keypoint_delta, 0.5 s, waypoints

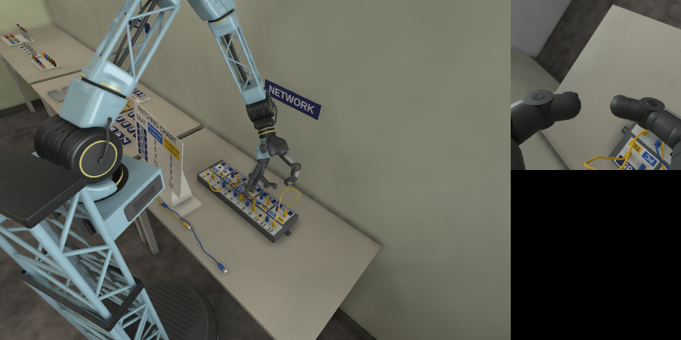R 131 699 664, 30 69 -66, -87 48 11, 27, tips 0 -26 158, 30 125 157, 0 24 160, -30 125 157. Base. Camera 1050, 4 69 73, 100 -6 0

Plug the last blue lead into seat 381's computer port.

R507512384452532504473533549t500500500i500500500m500501500r500500501
